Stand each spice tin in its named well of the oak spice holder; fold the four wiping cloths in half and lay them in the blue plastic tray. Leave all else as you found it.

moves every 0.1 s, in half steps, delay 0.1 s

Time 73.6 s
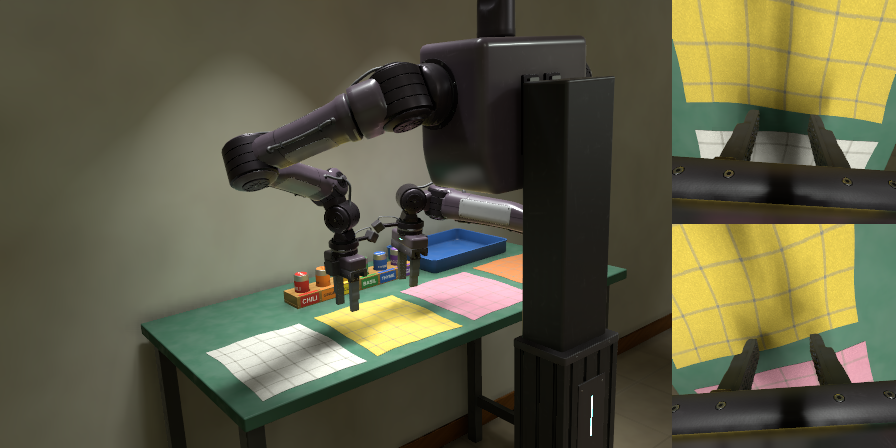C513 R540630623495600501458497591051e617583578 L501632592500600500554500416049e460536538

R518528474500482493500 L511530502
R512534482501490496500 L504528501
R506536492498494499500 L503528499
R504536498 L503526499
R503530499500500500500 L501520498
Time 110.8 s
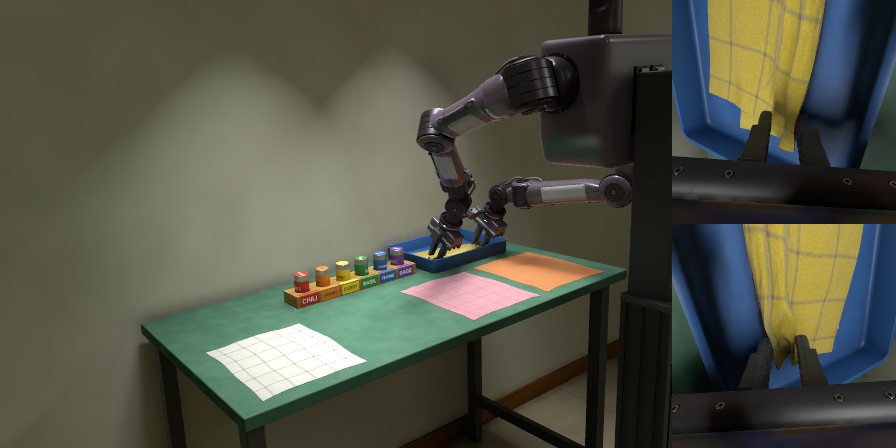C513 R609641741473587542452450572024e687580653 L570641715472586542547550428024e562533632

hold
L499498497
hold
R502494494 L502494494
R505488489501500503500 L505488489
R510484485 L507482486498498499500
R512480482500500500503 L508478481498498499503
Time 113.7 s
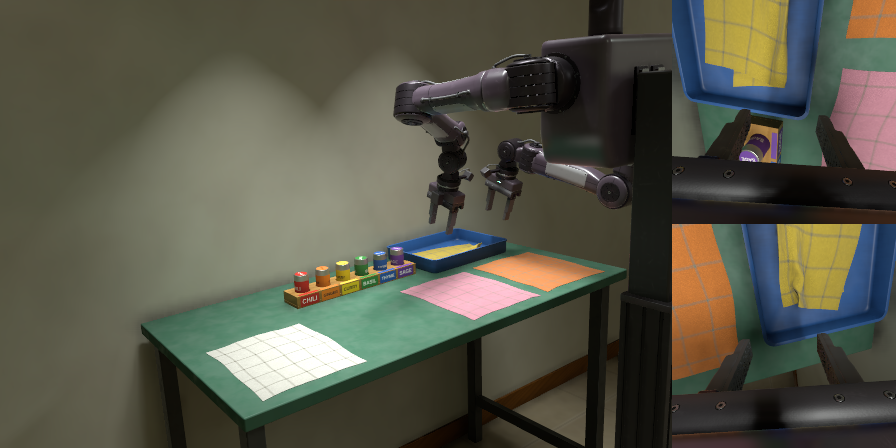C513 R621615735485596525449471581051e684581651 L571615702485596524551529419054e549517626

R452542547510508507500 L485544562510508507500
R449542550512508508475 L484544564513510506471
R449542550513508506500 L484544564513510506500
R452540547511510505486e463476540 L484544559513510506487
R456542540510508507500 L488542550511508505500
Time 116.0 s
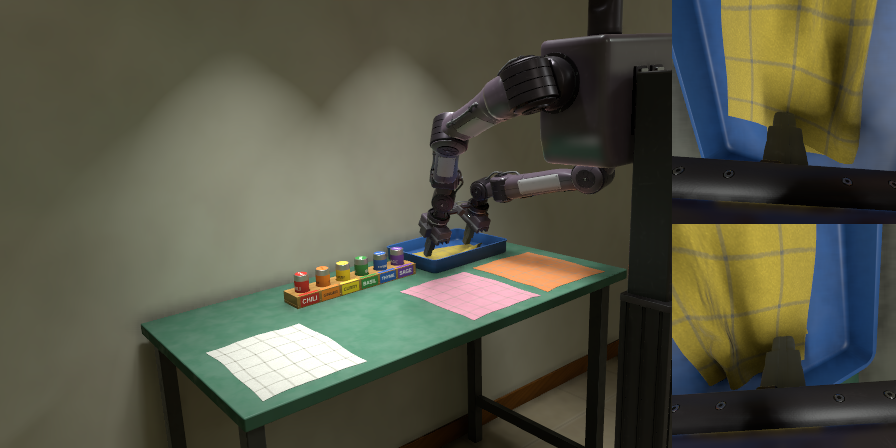C513 R602641754481590539461457581000e673573666 L565641725480590539539544419000e571536635

R501500496 L501498496
R501502496 L501500496
R499504497 L501504496
R501502498 L501504496
R502502497 L502504497
R502504497 L501502496
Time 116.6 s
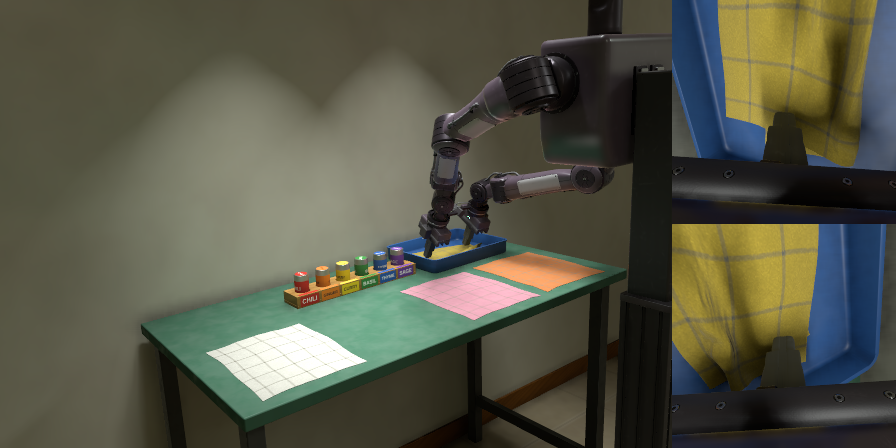C513 R602642754481590539461457581000e673573666 L565642725481590539539543419000e572537635

R501506498 L501502496501502498500
R499504497503500499500 L499504497
R501502496 L501504496
R502504497 L501502496
R501504498 L501502496
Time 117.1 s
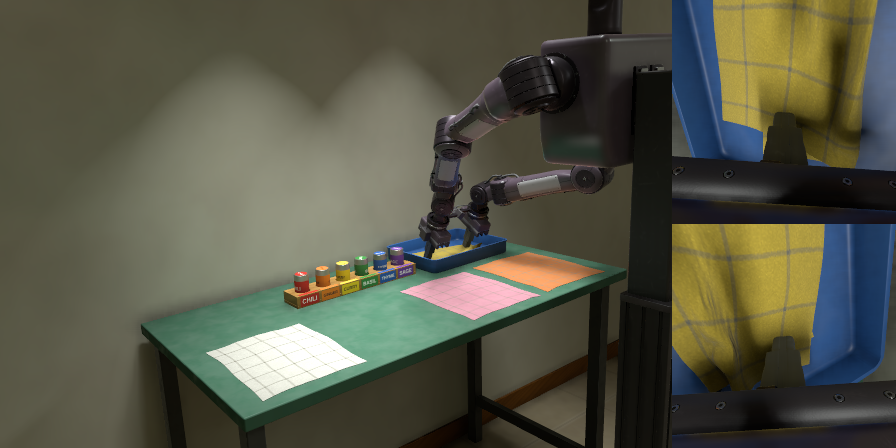C513 R602644754481590540461456581000e673573667 L565644726481590539539544419000e573538635

R499504497 L501504496
R501506496 L501506496
R501498498 L501498496
R499498497 L501498496500500500500
hold
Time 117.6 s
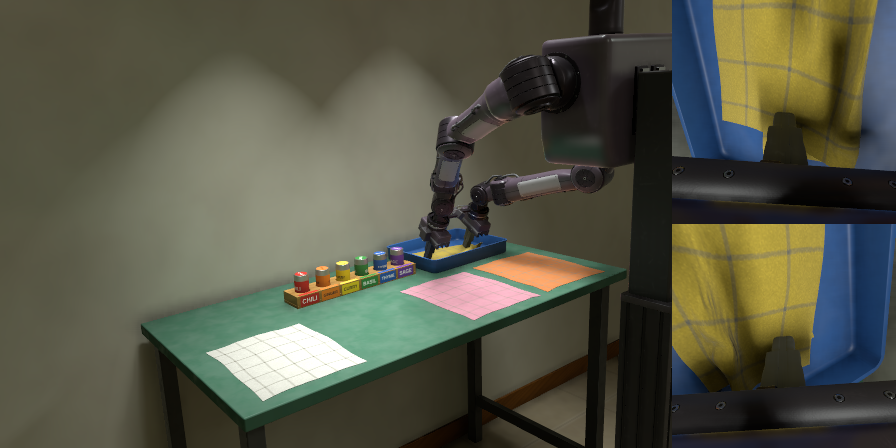C513 R602644754481590540461456581000e672572667 L565644726481590540538544419000e574539635

hold
hold
hold
L500498493
R501500496500498500500 L501498491500498500500
R499500494500496500500 L502498489500496500500
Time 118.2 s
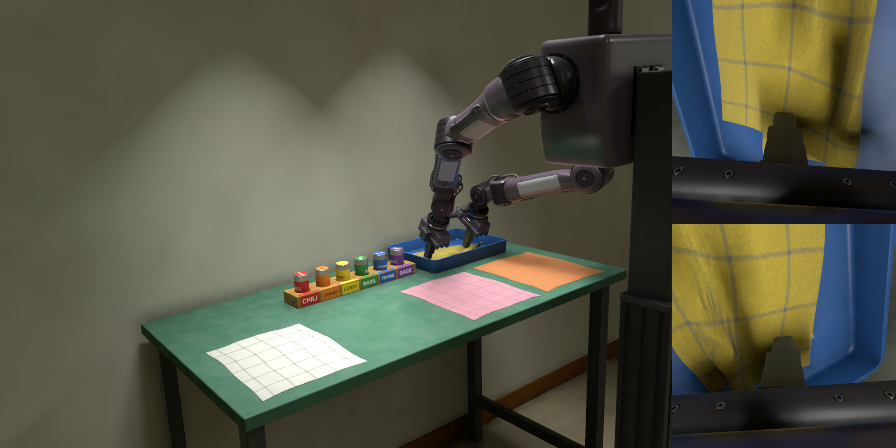C513 R602644754481590540460456580000e673573667 L565644725481590539539544419000e573539635

R498498496500496500500 L503498488500496500500
R499500497500496500500 L503498488500496500500
R499500497500496500500 L502498489500496500500
R498500496500496500500 L502498489500496500500
R498500496500496500500 L502498489500496500500
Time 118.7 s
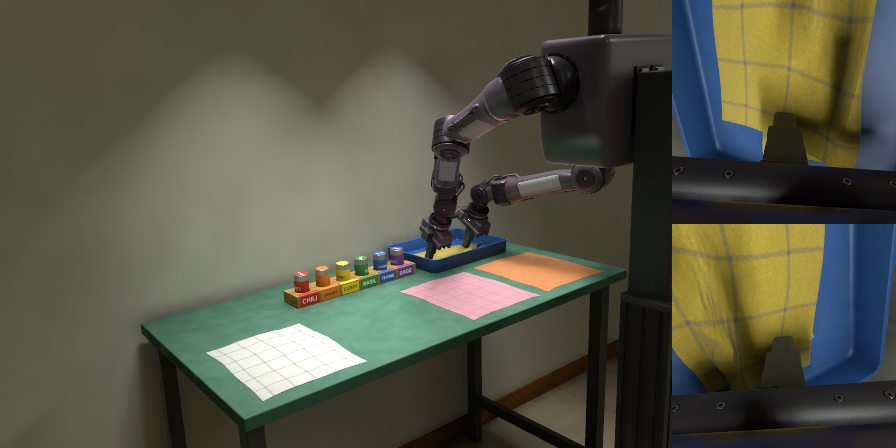C513 R601644753480590539458456579000e673573667 L566644723479590539542544421000e571538634

R498500496500496500500 L504498491500496500500
R498500496500496500500 L501500491500496500500
R498500496500494500500 L502500489500496500500
R498500496 L503498488500496500500
R496500495500496500500 L504498491501496498500
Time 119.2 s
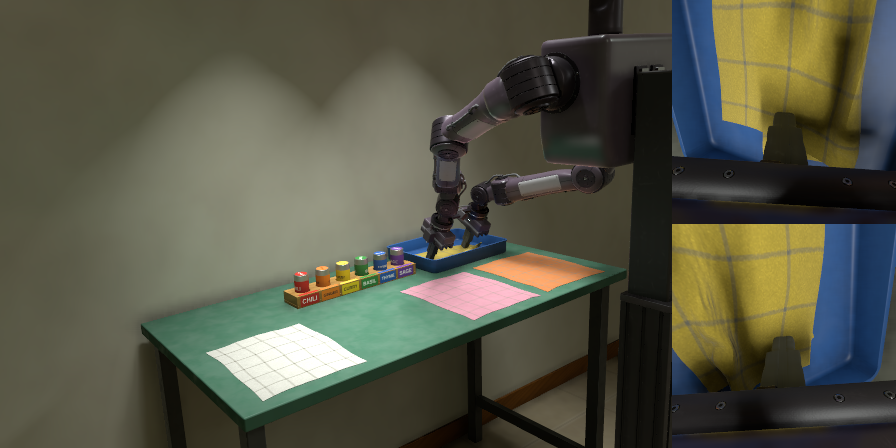C513 R601644753478590538454456577000e673573667 L567644721478590538545544422000e569538634

R496500495500496500500 L504500491501496498500
R498500496500496500500 L502500489500494500500
R498500496500496500500 L502500489
R498500496500496500500 L504500491500498500500
R498500496500496500500 L503500492500498500500
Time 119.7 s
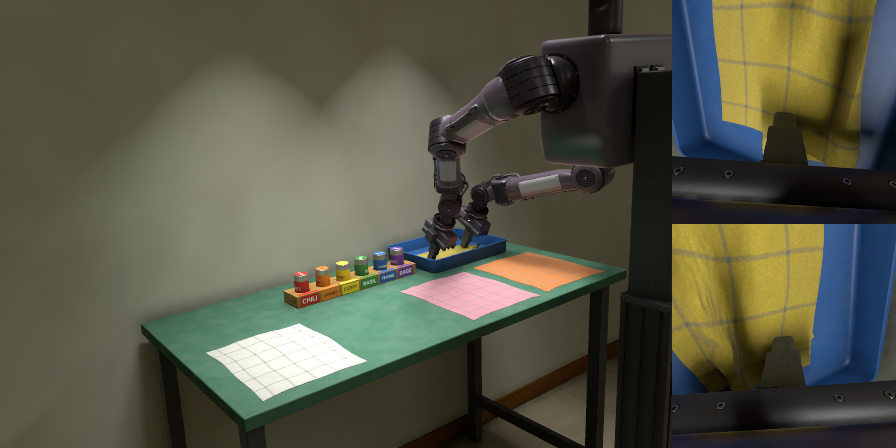C513 R600644753477590537451456575000e673572667 L568644720476590538548544424000e568538633

hold
hold
R501496496 L501496496
R501490496 L501490496
R499482497 L499480497
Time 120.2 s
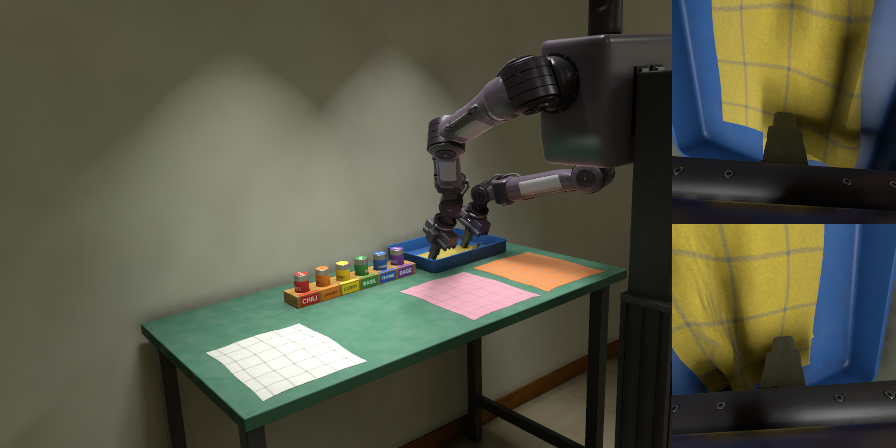C513 R600643753477590537451456575000e674573667 L568643719476590537548544424000e567538633

R497474498 L499472497
R484476494498500503500 L493476496501500496500
R468480490497500508500 L488484497502500489500
R450488488496500509500 L483492496503500485500
R440496486495500511500 L482496495504500483500
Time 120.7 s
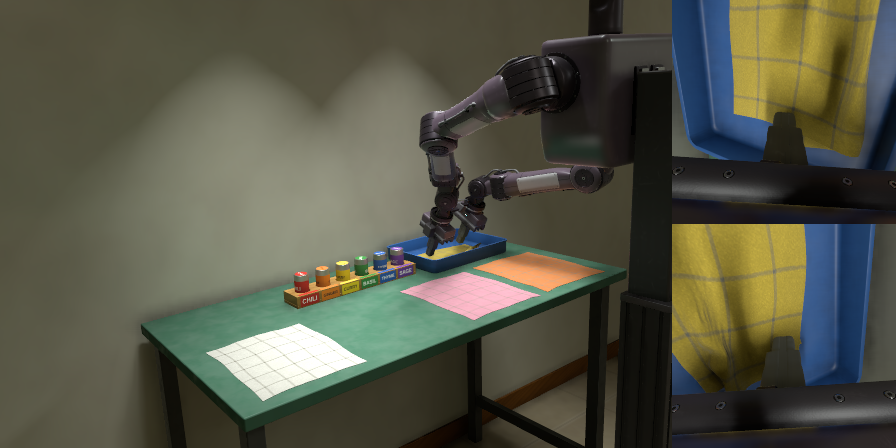C513 R594639751472589535453456576000e670572667 L565638719482591538551542425000e561535631

R435496483494500513500 L480498494504500483500
R437496482494500513500 L480498494504500483500
R437496482494500513500 L482498495504500483500
R437496482494498513500 L482496495504500483500
R441496484494498513500 L480498494504500483500
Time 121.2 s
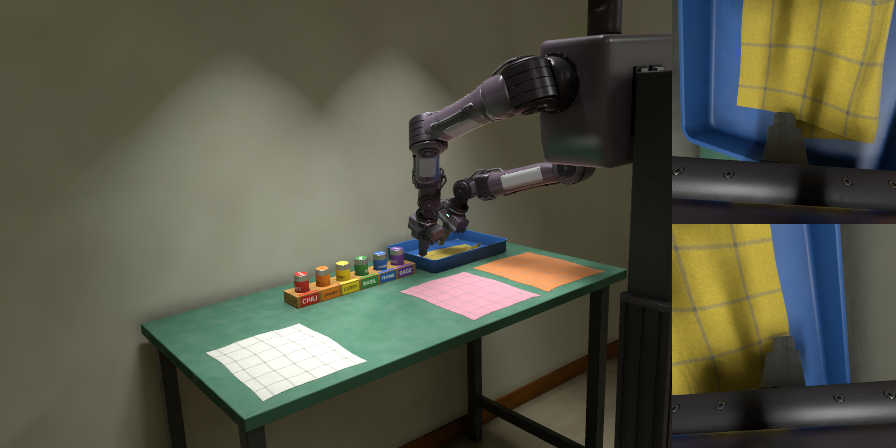C513 R575638747462588529458455579000e659565670 L560638719497591541558535426000e555535626

R447500486494500513500 L483502496506500484500
R466508489 L489508498504500491500
R490512493 L497512498501500496500
R503508495501500503500 L502512497
R508504496 L505508496
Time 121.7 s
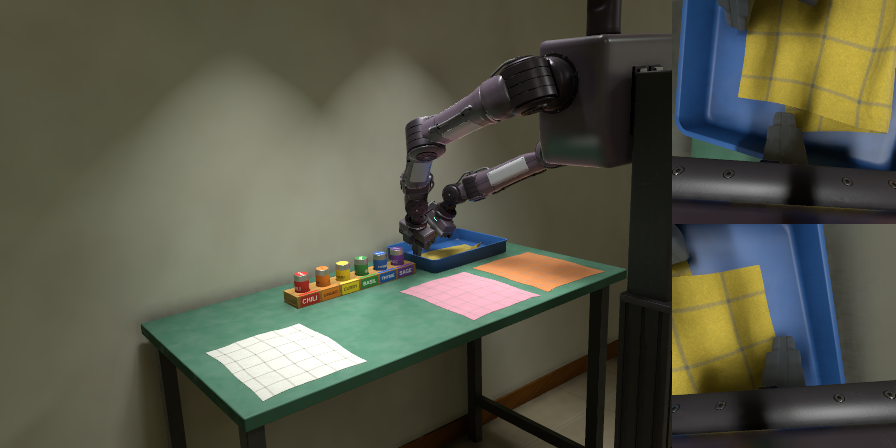C513 R566641746456586527461455580000e651556674 L557641719504590543561532427000e555537624

hold
hold
hold
hold
hold
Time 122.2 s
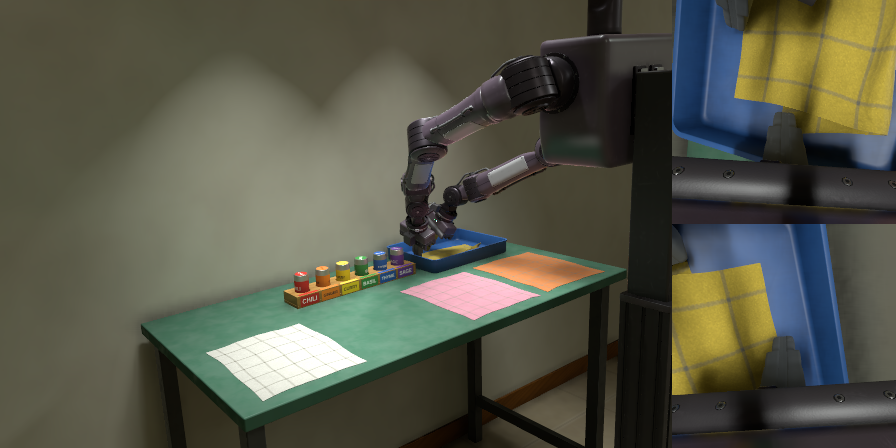C513 R566642746456586527461454580000e651555675 L557642718504590543561532427000e555538624

hold
L503498499
hold
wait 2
R506496494 L502498497
R506498494 L502500497
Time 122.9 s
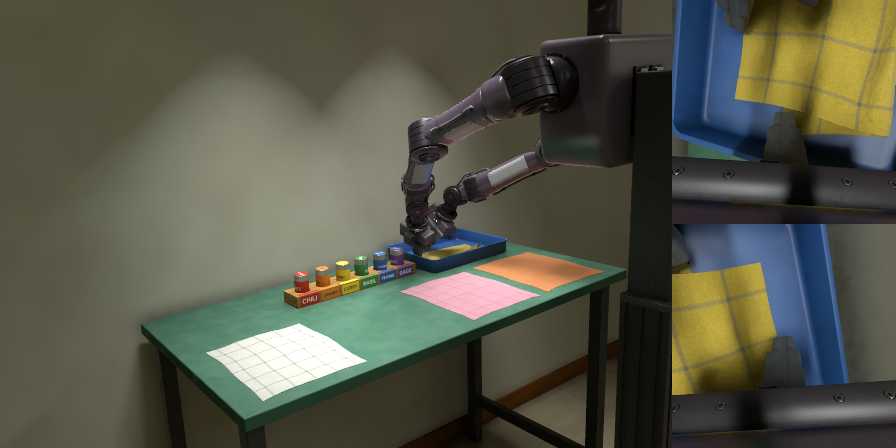C513 R566642746456586527461454580000e651555675 L557642719504590543561532427000e555538624

R506498494 L502502497
R507498493 L502502497
R507498493 L503502495
R509500494 L503504495
R509498494501500498500 L502504497
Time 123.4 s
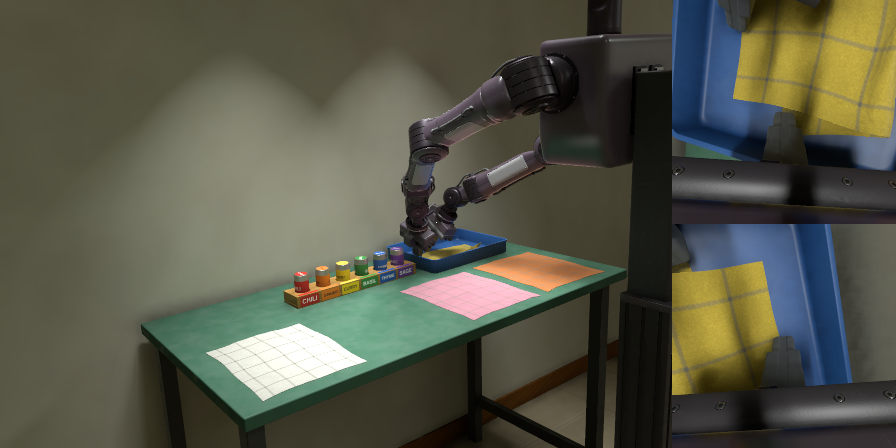C513 R567643746456586527461454580000e650552676 L557643719504590543561532427000e556539625

R508500491 L502502497502500501500
R510502492 L502502497
R506494494500500500500 L501498498500500500500
R507494493
hold
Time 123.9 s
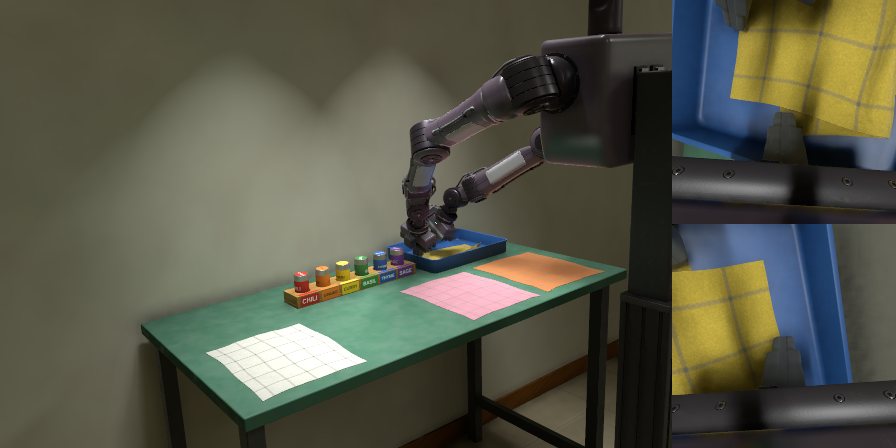C513 R567643746456586528460454580000e649552677 L557644719504590544561533427000e556539625

hold
hold
hold
hold
L501500498
L501500503
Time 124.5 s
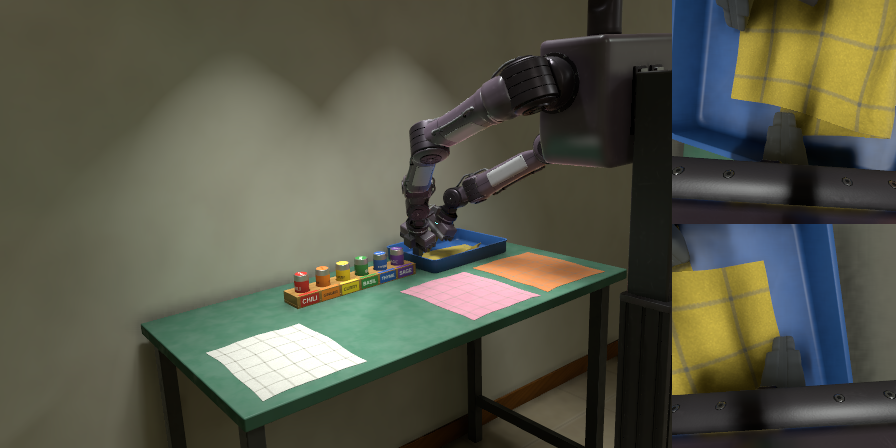C513 R567643746456586528460454580000e650553676 L557644719504590544561533427000e556539625

L501500506
L500500507
L497498508
L497498508
L497500508
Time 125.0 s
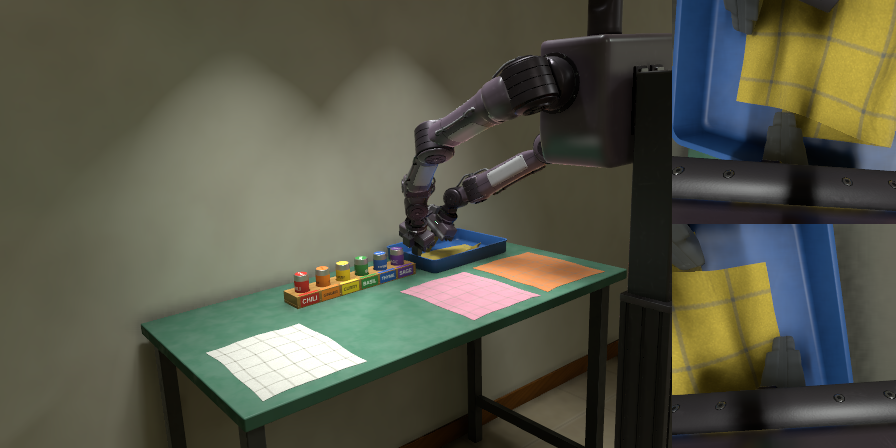C513 R567643746456586528460454580000e650553676 L556644722504590544561533427000e560540627

L500500507
L500500507
L499498504
L500498500
L501500498
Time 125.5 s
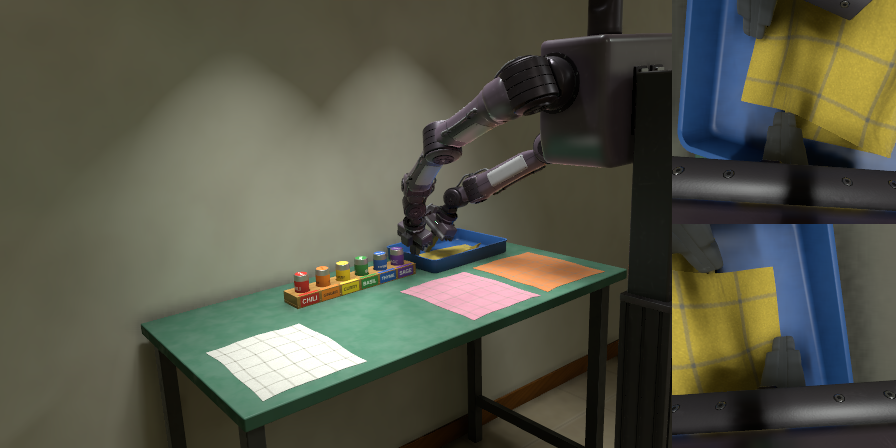C513 R567643746456586528460454580000e650553676 L555644724504590544561533427000e565541630

hold
hold
hold
R508488496 L501498496
R509480494 L498498499
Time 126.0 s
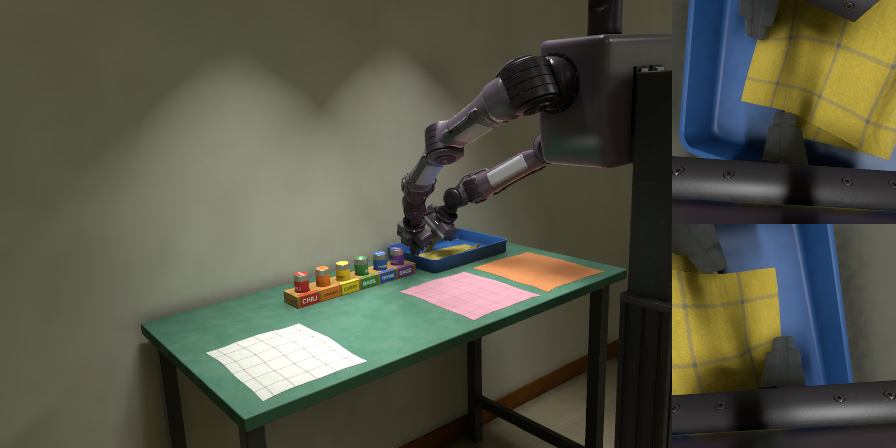C513 R567643746456586528460454580000e651555675 L555644725504590544561533427000e566541631

R509476494 L497500501
R508474496 L497500498
R508476496 L496504495
R505478496 L494500498
R504482498 L497498501
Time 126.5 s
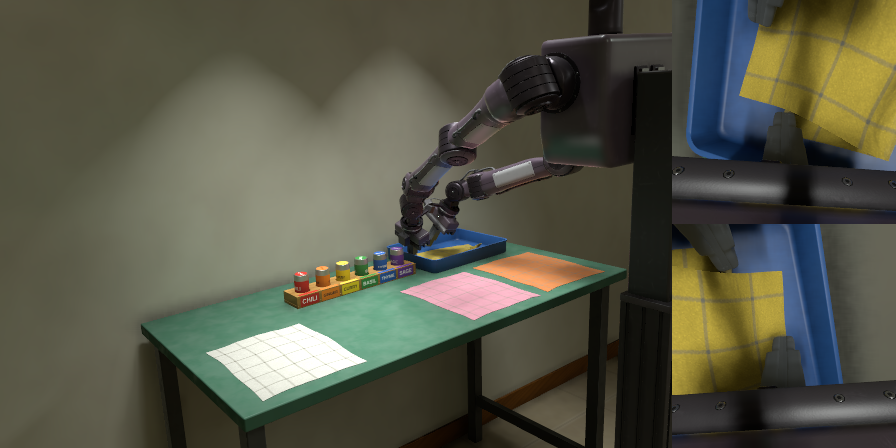C513 R569637745456586528460454580000e656562671 L553644727504590544560533427000e577543634

R504486498
L502498494
hold
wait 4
R503498499
hold
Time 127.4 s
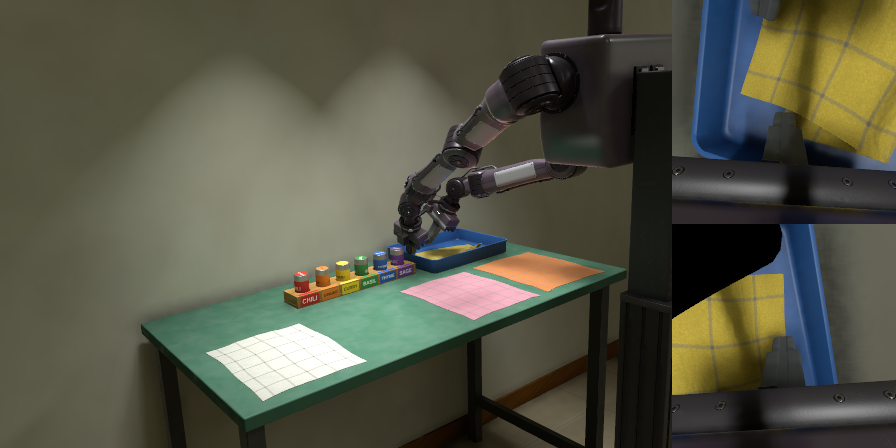C513 R569635745456586528460454580000e657563670 L553644728504590544560533427000e579544634

R504496498
hold
hold
R506498499497504501500 L502496487e473488497
R512496501496510502510 L503486488e452474497
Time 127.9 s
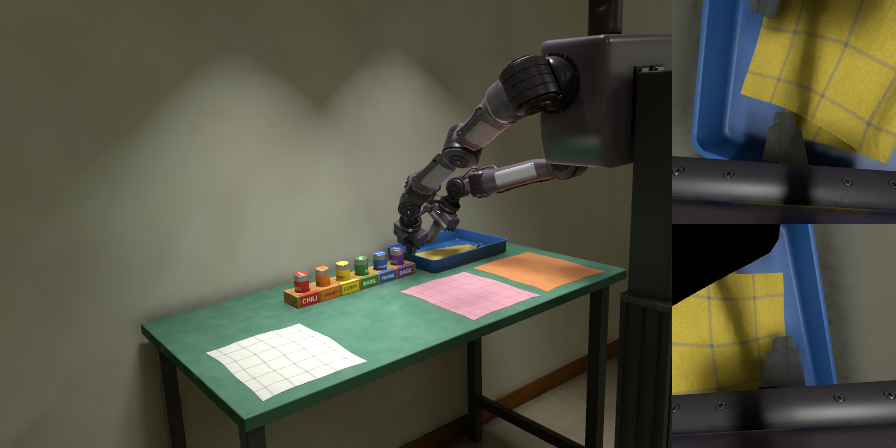C513 R569635745457586527461455580000e657563670 L553644727504590544560533427000e576543634

R518492502494516506509 L504472491
R525488502493522507513 L506456492
R529486503493526507500 L507450490
R531486504493528507519 L508452491
R531488504492528509500 L508456491
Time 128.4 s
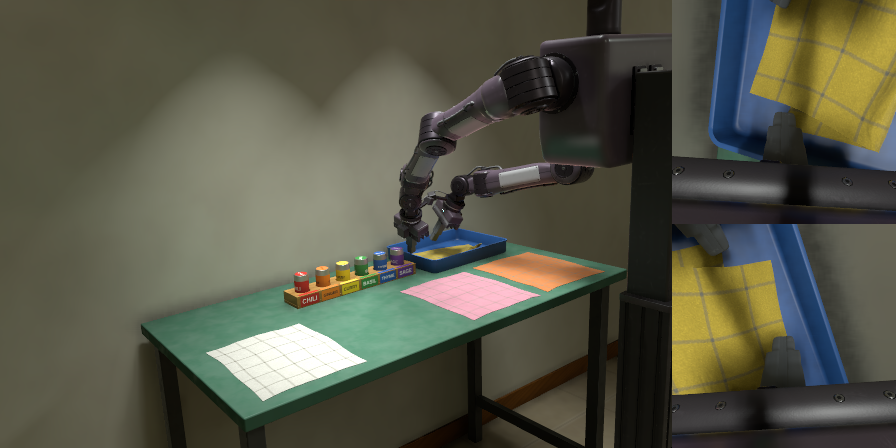C513 R576633747458585531482459589000e660568664 L553634726504590544561533428000e559532630

R530488506492528509525 L508458488499502502510
R530490506490528508500 L504462479498502503507
R530488506490528508513 L503466466496500502509
R531488504493528507500 L503472452495500504500
R528486505493528507506 L503476442494500506503e465470474
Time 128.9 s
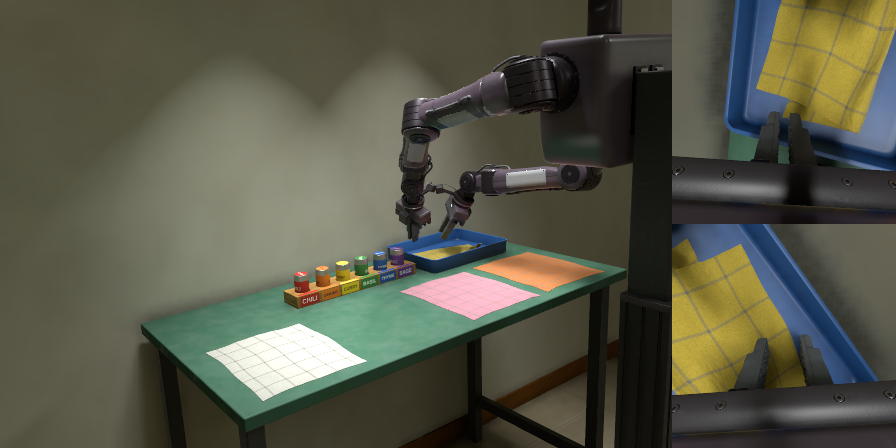C513 R583630749459585534507466594030e662572659 L554625721502591542560533427006e549524624

R530488506492528509500 L501478438494500506500e468472476
R532488507492528509506e509504501 L501478438492500504506e472474474
R531490504491528506500e512504503 L501480441492500504500
R532490507491528506506e508502503 L501480441491502506505
R532490507492528509500e503502499 L502478439493502507500
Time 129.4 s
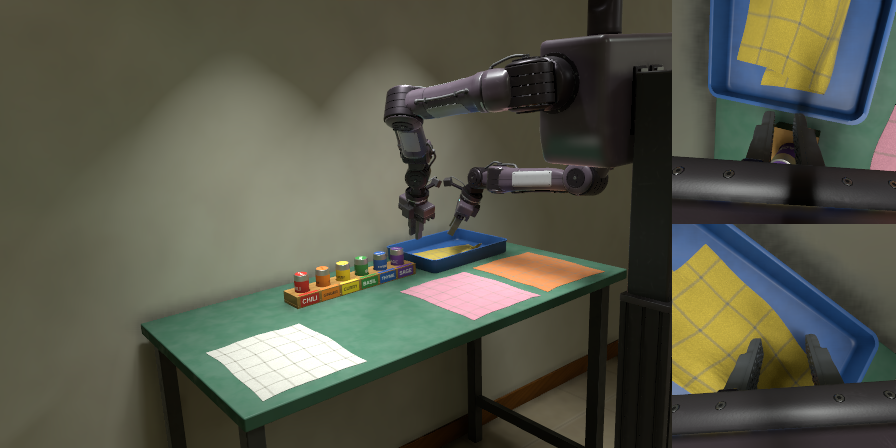C513 R591627751463585538535475590048e665574656 L554619705497593536558531424023e539515616

R532488507492528509505e506502499 L502478439494500506505
R528486505492528509500e503502499 L502478439492500504500
R531488504491528506506 L502480439491500506505
R531490504490528508500 L501480441493500507500
R532490507492528509506e508502506 L500478440494500506505
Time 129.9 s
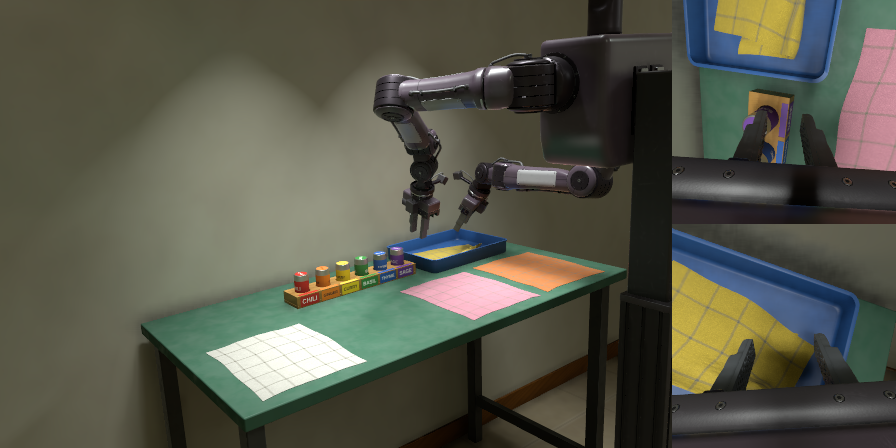C513 R600624753467586540562487578059e666575654 L554613687491595529555529422033e534510607

R530490506493528507500 L500478440492500504500
R532488507493528507505 L502480439491502506504
R530490506492526509500 L503480442493502507500
R528490505493524507500 L502480446494500506500
R521492502494518506500 L502486461495500504500
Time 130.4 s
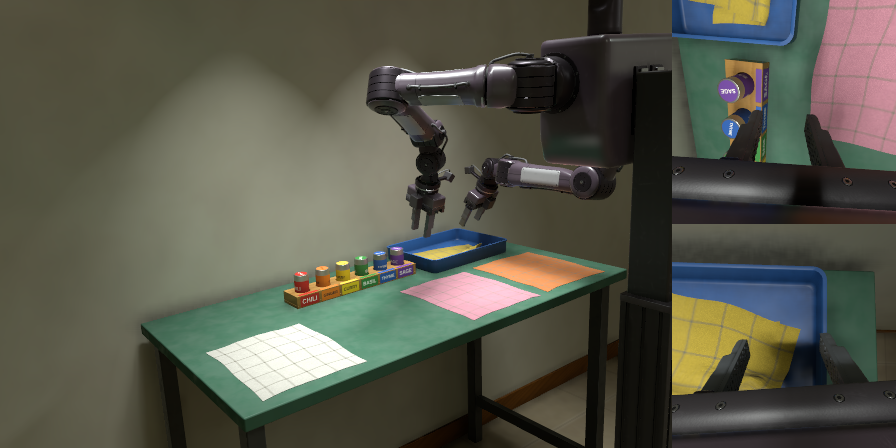C513 R608622755471586542580498560070e668576653 L554607671486596523553527420042e530505598

R513494502496512502500 L502492475e499486497
R507498500497506501500 L502494487e501490503
R504498501500502500503 L502496497499500502503e501502506
R503500499500500500500 Le502502504
hold
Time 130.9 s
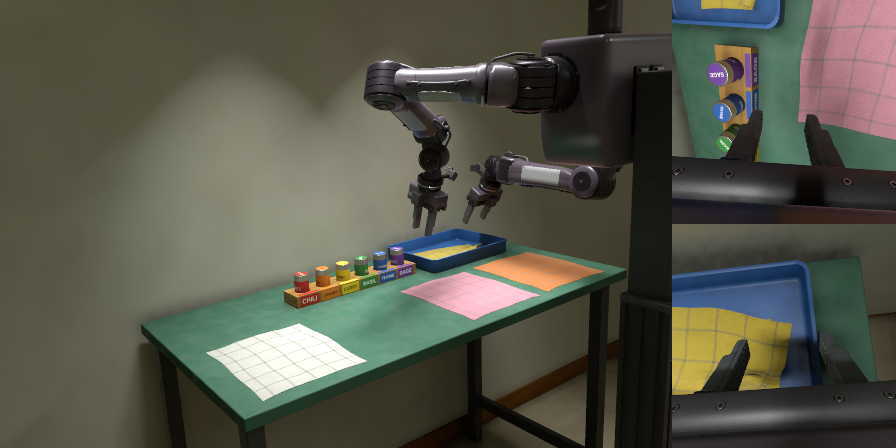C513 R609622755473587541584500555074e668576653 L554606668485596522553527419042e529504597

hold
R501496498
hold
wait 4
L502500501
hold
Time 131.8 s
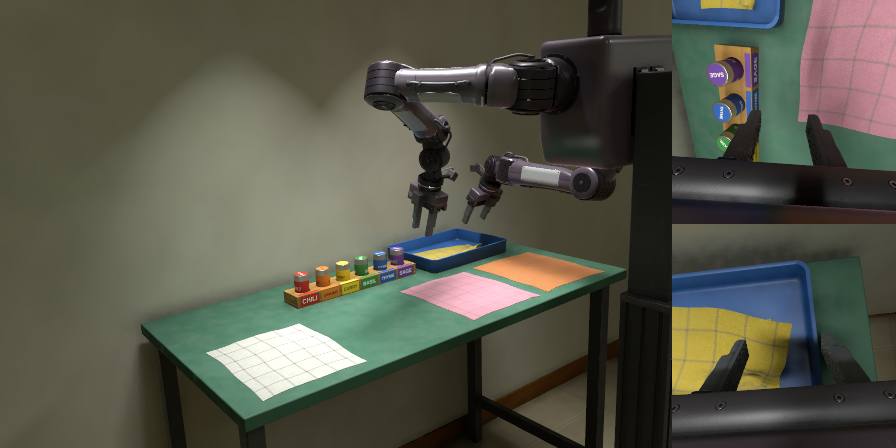C513 R609622755473587541583500555073e668576653 L554606668485596522553527419045e530504597

hold
hold
hold
Re511496509
Re520498513
hold
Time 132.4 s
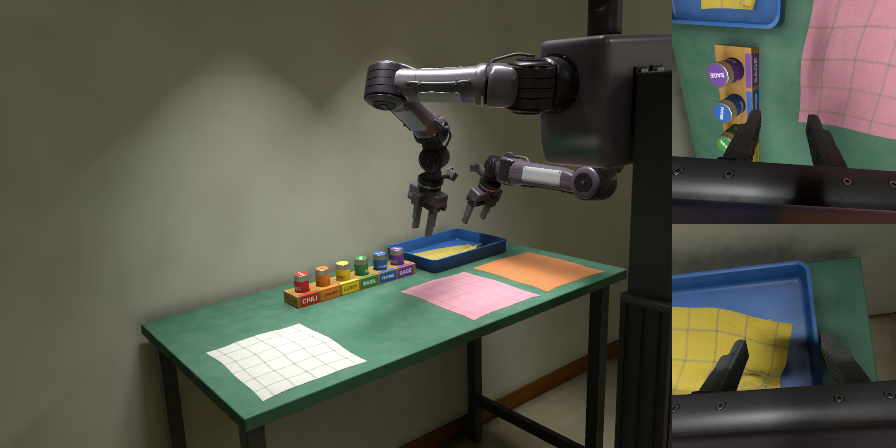C513 R609622755473587541583500555073e670576654 L554606668485596522553527419045e530503598

hold
hold
hold
B500502500
B502510500
B503522500
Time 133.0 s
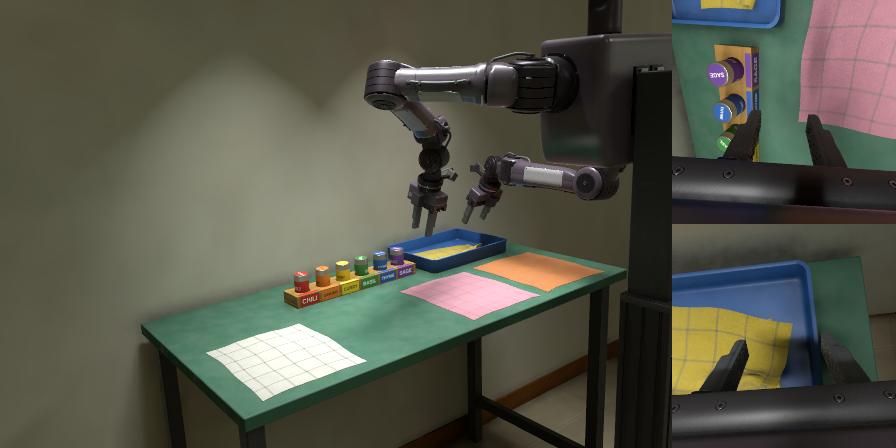C513 R608622755472587541583501555073e669576654 L553606667484596522553527419045e528503597

B505535500
B506544500
B508551501
B508554501
B508554500
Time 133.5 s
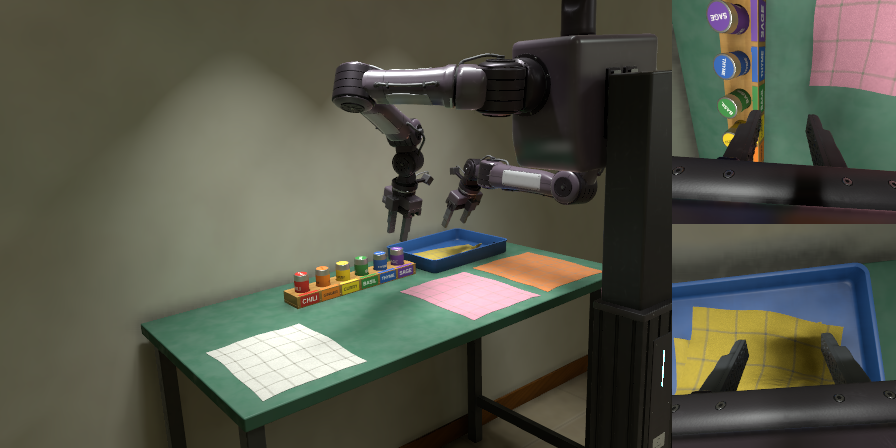C513 R584622744473587541583500555073e646576643 L530607656485596522553527419045e506503586

L507498500500500500500 B508551500
B507546500
B505538500
B504527500
B503516500
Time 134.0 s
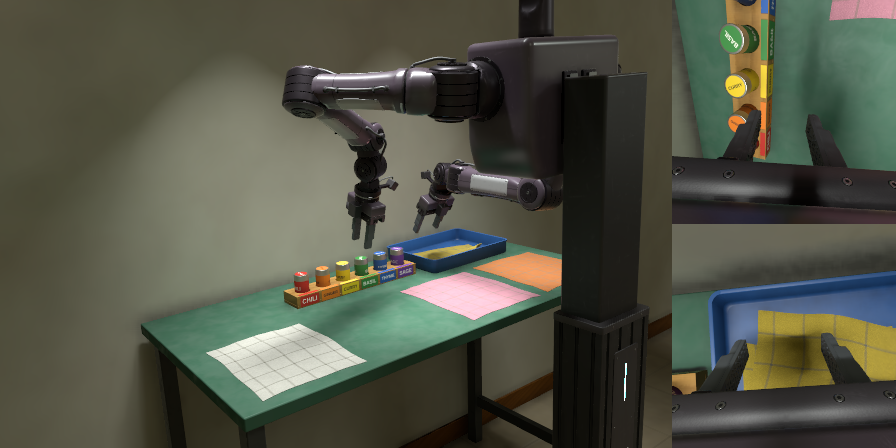C513 R563621733473587541583500555073e625576633 L508607646485596522553526420045e485503576

L508496503
hold
hold
hold
hold
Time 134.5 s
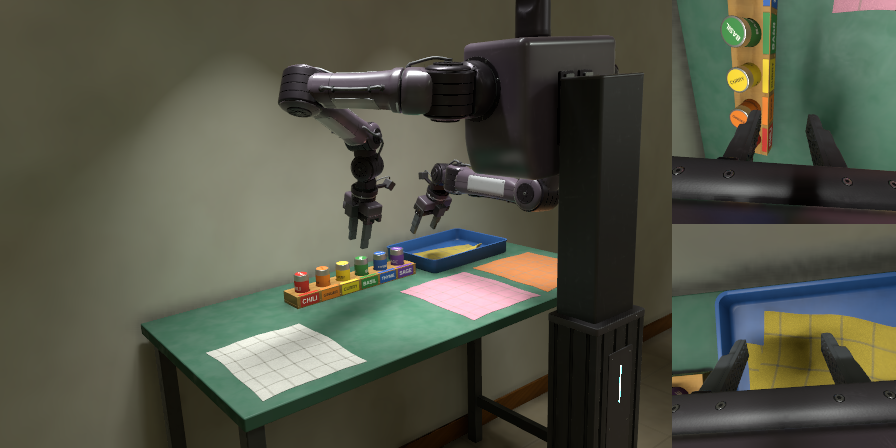C513 R563622734473587541583500555073e624576633 L509606646485596522553526419045e484503576

L496500495
hold
hold
hold
R505506503500502500500
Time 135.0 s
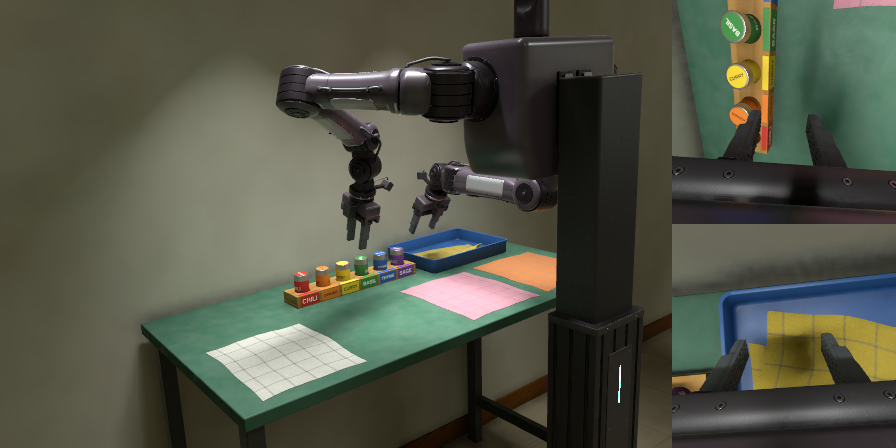C513 R563622733473587541583500555073e624576633 L508606646485596522553526419045e483503575

R504514508500504500497
R505526518500508500500
R508538524502512501500
R509542530502516501500
R509542530500516500500
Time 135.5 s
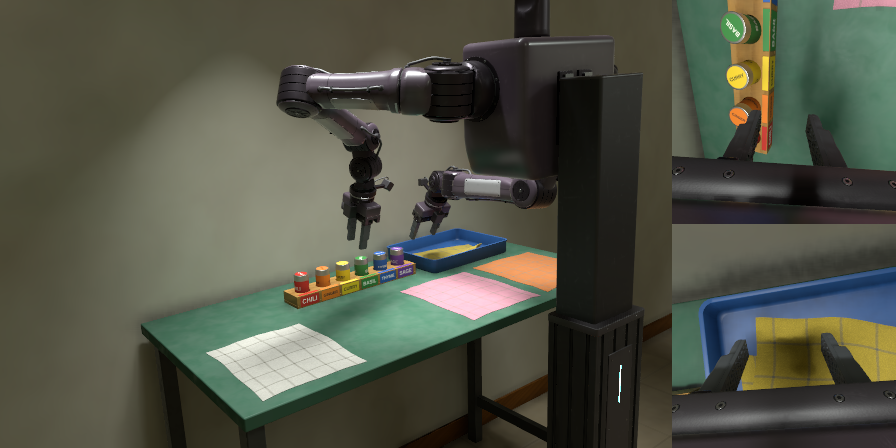C513 R564630739477587544588500547070e622574637 L508606646485596522553526419045e483503575

R508538524502512501500
R506534516502506501500
R502530508
R498524506500502500500
R499520504500502500497
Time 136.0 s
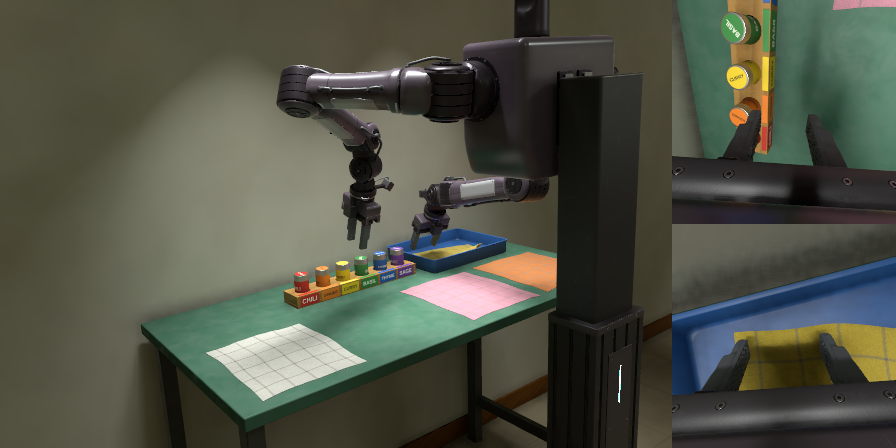C513 R564640744479587545591500542070e620571642 L508606646485596522553526419045e483503575

R499516504
R500512500
R501506498
hold
hold
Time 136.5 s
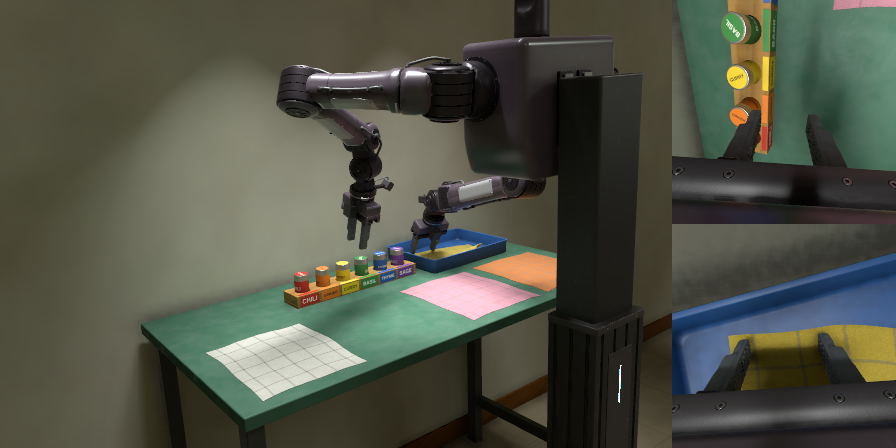C513 R564643745479587546591500541067e619570644 L508606646485596522553526419045e483503575

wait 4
R503500499
R503502499
hold
R501500498
R502502497
hold
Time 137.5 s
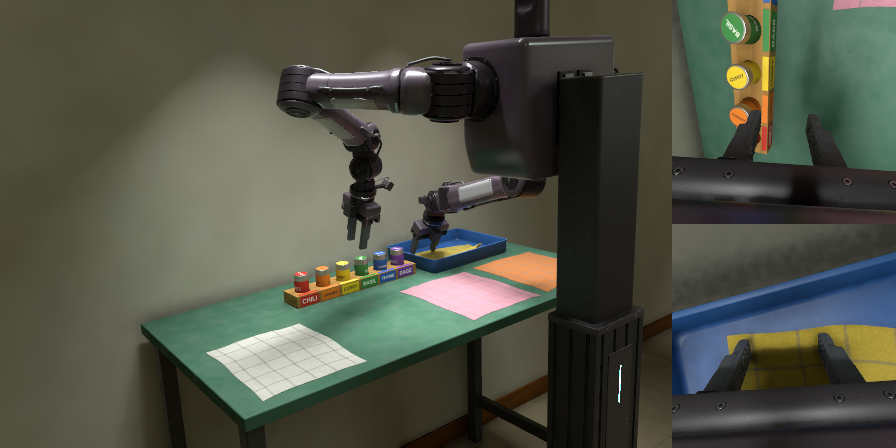C513 R564644745479586546591500541067e619570644 L508606646485596522553526419045e483503575

R502502497
hold
R502504497
R502504497500500500496
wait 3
R502502497
hold
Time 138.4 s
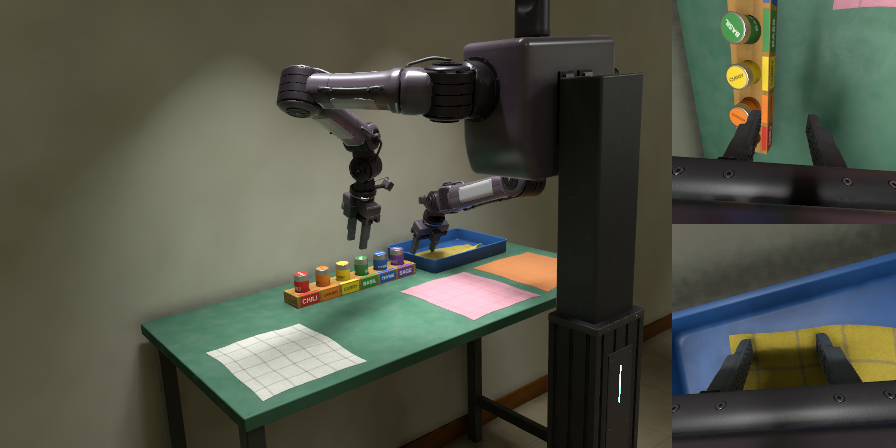C513 R564644745479586546591500541064e619570644 L508606646485596522553526419045e483503576

R502502497498498499495
hold
R504502498500500500500
hold
R504502498500500500495
